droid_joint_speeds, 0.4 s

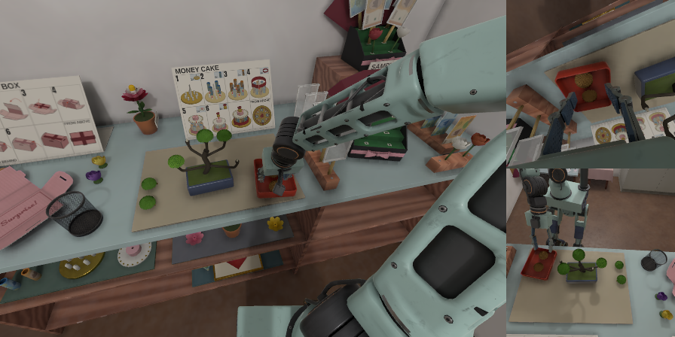R joints -120 -21 -102 136 -67 26 64, 462 62 103, 44 3 -90, -11 99 -2, 67. Torso joints 329. Camera 1 134 617, 70 -1 -72, -1 -100 0

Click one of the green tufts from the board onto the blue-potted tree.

[0.00, 0.00, 0.00, 0.00, 0.00, 0.00, 0.00, 0.52, 0.000]
